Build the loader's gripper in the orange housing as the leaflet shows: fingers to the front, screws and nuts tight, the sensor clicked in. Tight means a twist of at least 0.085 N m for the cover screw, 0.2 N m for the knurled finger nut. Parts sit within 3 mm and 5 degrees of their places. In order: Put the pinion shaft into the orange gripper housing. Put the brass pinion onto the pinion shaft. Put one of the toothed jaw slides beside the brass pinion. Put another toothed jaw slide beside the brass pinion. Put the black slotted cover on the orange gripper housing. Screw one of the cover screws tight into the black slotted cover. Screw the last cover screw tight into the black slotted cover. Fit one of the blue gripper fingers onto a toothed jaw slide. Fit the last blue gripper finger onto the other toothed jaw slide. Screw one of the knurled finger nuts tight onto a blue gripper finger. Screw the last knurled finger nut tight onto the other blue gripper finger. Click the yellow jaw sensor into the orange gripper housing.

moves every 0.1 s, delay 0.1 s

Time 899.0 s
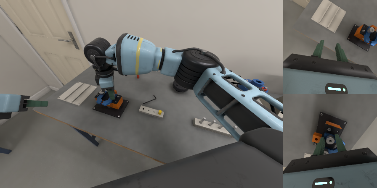C548 R466590331500600501521500402031e540541312 L401575306501581559600500499038e360534208 E486547

R499499499500496500500
R500500500501477500500
R500500500501457500500
R500500500500448500500
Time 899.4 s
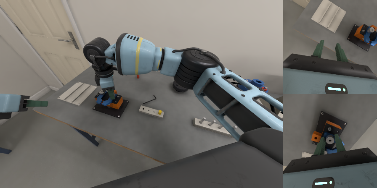C548 R466589331500600501534501406031e540541312 L401575306501581559600500499038e360534208 E486547

R499500500500446500500
R500500500501446500500
R500500500501446500500
R500500500500446500500
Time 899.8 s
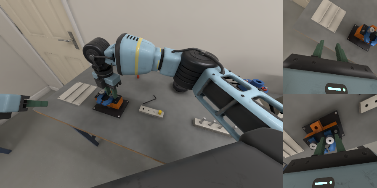C548 R466589331501600501594499467031e540541312 L401575306501581559600500499038e360534208 E486547

R500500500500446501500
R500500500500446501500
R500500500501446500500
R500500500501446500500
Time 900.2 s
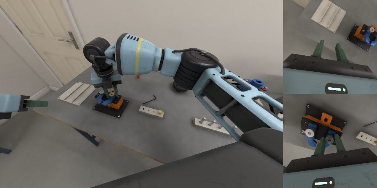C548 R466589331501600501590499544031e540541312 L401575306501581559600500499038e360534208 E486547

R500500500500446500500
R500500500500446500500
R500500500500449501500
R500500500500468501500
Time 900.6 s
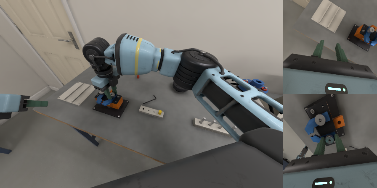C548 R466589331501600501531499595031e540541312 L401575306501581559600500499038e360534208 E486547

R500500500500488500500
hold
hold
R500500500500478500500
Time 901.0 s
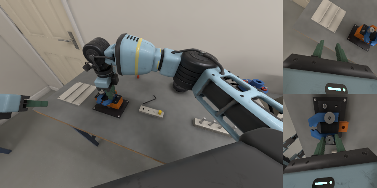C548 R466589331501600501512499599031e540541312 L401575306501581559600500499038e360534208 E486547

R500500500501456500500
R500500500501447501500
R500500500500446501500
R500500500500446500500
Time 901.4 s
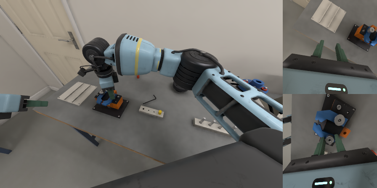C548 R466589331500600501453499588031e540541312 L401575306501581559600500499038e360534208 E486547

R500500500501446500500
R500500500501446500500
R500500500500446500500
R500500500500446500500
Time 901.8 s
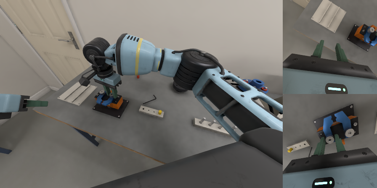C548 R466589331501600501407500537031e540541312 L401575306501581559600500499038e360534208 E486547

R500500500500446500500
R500500500501446500500
R500500500501446500500
R500500500500446500500
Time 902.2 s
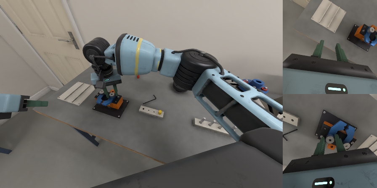C548 R466589331501600501409501459031e540541312 L401575306501581559600500499038e360534208 E486547

R500500500500449500500
R500500500500468500500
R500500500500488500500
hold
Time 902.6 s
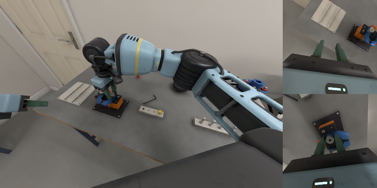C548 R466589331501600501454501411031e540542312 L401575306501581559600500499038e360534208 E486547

hold
R500500500500501500469
hold
R500500500500500500500
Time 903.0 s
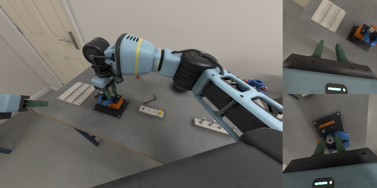C548 R466589331501600501455501411028e539542312 L401575306501581559600500499038e360534208 E486547

hold
R500500501500503500500
R500500500500521500500
R500500500500541500500
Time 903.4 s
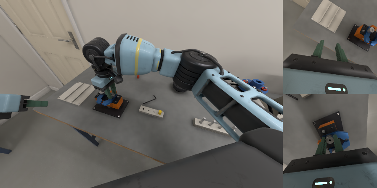C548 R466589331501600501451501413024e539542312 L401575306501581559600500499038e360534209 E486547

R500500500500551500500
R500500500500553500500
R500500500499553500500
R500500500499553500500
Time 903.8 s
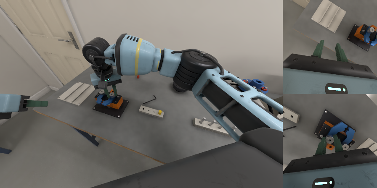C548 R466589331501600501402501479024e540542312 L401575306501581559600500499038e360534208 E486547

R500500500499553500500
R499500500500552500500
R499500500500552500500e500496500
R500500500500553500500
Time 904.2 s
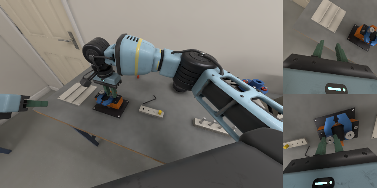C548 R465589331501600501415500553024e539541312 L401575306501581559600500499038e360534208 E486547

R500500500499553500500
R500500500499553500500
R500500500500553500500
R500500500500549500500
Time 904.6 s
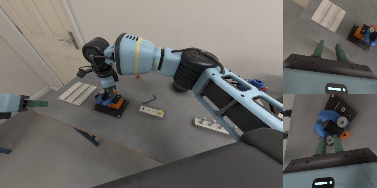C548 R465589331501600501468499595024e539541312 L401575306501581559600500499038e360534208 E486547

R500500500500531500500
hold
hold
R500500500500500500500
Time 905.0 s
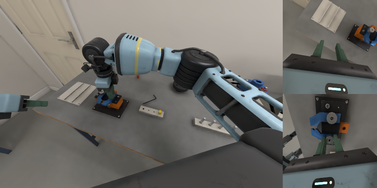C548 R466589331501600501505499600024e540540312 L401575306501581559600500499038e360534208 E486547

R500500500500504500500
R500500500499522500500
R500500501499541500500
R500500501500550500500
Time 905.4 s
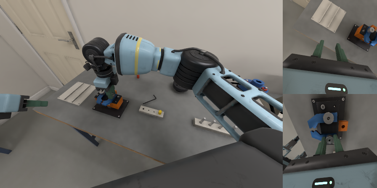C548 R466589331501600501526499596024e539540312 L401575306501581559600500499038e360534208 E486547

R500500500500552500500
R500500500500553500500
R500500500500553500500
R500500501500553500500
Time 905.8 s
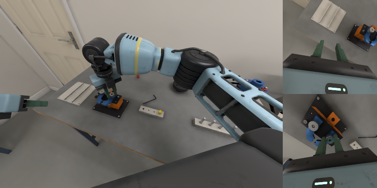C548 R465589331501600501591499542024e539540312 L401575306501581559600500499038e360534208 E486547

R501500501499553500500
R501500501500552500500
R500500500500552500500
R500500500500553500500
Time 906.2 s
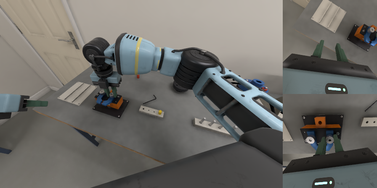C548 R466589331501600501597499476024e540540312 L401575306501581559600500499038e360534208 E486547

R501500500499553500500
R501500500499553500500
R501500500500549499500
R501500500500531499500
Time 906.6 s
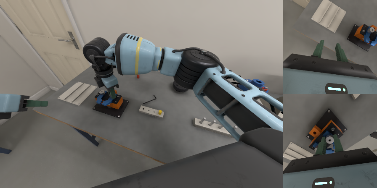C548 R466589331501600501545500411024e540540312 L401575306501581559600500499038e360534208 E486547

hold
R500500500500502500500
hold
hold
